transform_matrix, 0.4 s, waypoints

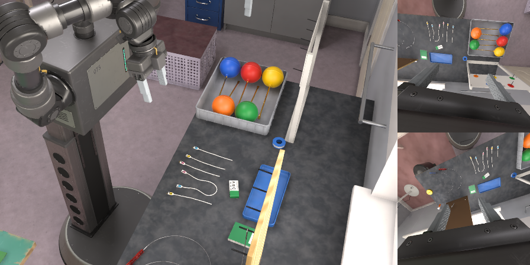R 409 -151 1426, 18 1 -98, -1 100 1, 67. L 477 350 1442, 0 0 -100, 0 100 0, 110. Base. Camera 946 -923 2234, -32 61 -72, 88 48 1
right matrix: -0.983 -0.010 0.182 0.409 -0.008 1.000 0.013 -0.151 -0.182 0.012 -0.983 1.426; gripper: 0.067
left matrix: -1.000 0.001 0.000 0.477 0.001 1.000 0.000 0.350 0.000 0.000 -1.000 1.442; gripper: 0.110
base: 0.000 0.000 0.000

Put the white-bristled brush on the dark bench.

right matrix: -0.809 -0.050 0.586 0.508 -0.024 0.998 0.051 -0.250 -0.588 0.027 -0.808 1.383; gripper: 0.033
left matrix: -1.000 0.000 0.000 0.479 0.000 1.000 0.001 0.350 0.000 0.001 -1.000 1.441
base: 0.000 0.000 0.001
